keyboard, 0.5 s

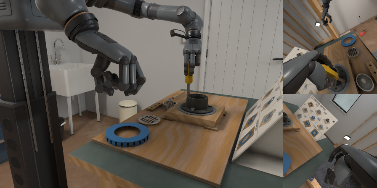R -48 114 390, 0 100 0, 96 -1 -27, 9, tips 17 29 107, 25 64 109, 6 44 75, -13 40 67. L 193 127 805, 0 100 1, 16 -1 99, 33, tips 16 -22 123, 26 -71 124, 6 -71 124, -13 -41 64. Base. Camera 319, 0 27 96, 100 0 0

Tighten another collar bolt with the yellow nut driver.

L> d2 s2 q40 ring 0 0 1
